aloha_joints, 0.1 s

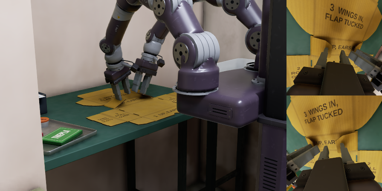R joints -9 39 23 78 34 35 -18, 534 -46 44, 10 33 -94, 1 -94 -34, 40. L joints -9 40 22 79 34 34 -17, 535 45 45, 10 -33 -94, 1 -94 34, 41. Torso joints 653. Base. Camera -617 1068 443, 69 -68 -26, -71 -71 -1
[-0.154, 0.690, 0.391, 1.378, 0.586, 0.602, -0.290, 0.43, -0.151, 0.679, 0.410, 1.370, 0.588, 0.605, -0.313, 0.42, 0.653, 0.000, 0.000, 0.000]

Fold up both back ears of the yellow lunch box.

[-0.163, 0.709, 0.404, 1.366, 0.608, 0.582, -0.307, 0.43, -0.157, 0.700, 0.421, 1.357, 0.609, 0.586, -0.331, 0.42, 0.653, 0.000, 0.000, 0.000]
